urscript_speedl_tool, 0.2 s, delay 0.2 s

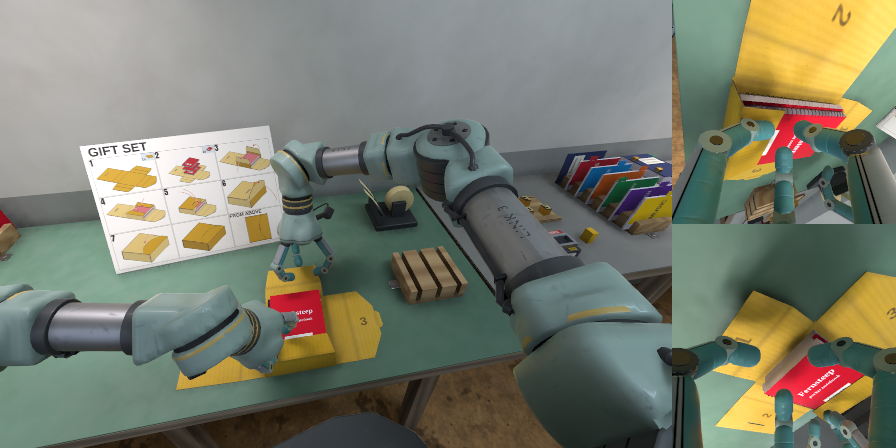R -73 498 451, 1 97 -25, 33 -24 -91, 48, tips 0 -32 133, 28 16 133, -28 16 133. L -109 495 299, 13 87 48, -88 -13 46, 22, tips 0 19 146, 16 -10 147, -17 -10 147. Base. Camera 552, 0 62 78, 100 0 0

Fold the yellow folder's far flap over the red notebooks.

speedl(in_tool([0.000, -0.028, 0.088, -0.02, 0.04, 0.02]), a=5) # right
rq_move(169) # right
set_thumb([0.000, 0.000, 0.000]) # right
set_index([0.000, 0.000, 0.000]) # right
set_middle([0.000, 0.000, 0.000]) # right
speedl(in_tool([0.000, 0.000, 0.000, 0.00, 0.00, 0.00]), a=5) # left
rq_move(200) # left
set_thumb([0.000, 0.000, 0.000]) # left
set_index([0.000, 0.000, 0.000]) # left
set_middle([0.000, 0.000, 0.000]) # left
set_base([0.000, 0.000, 0.00])
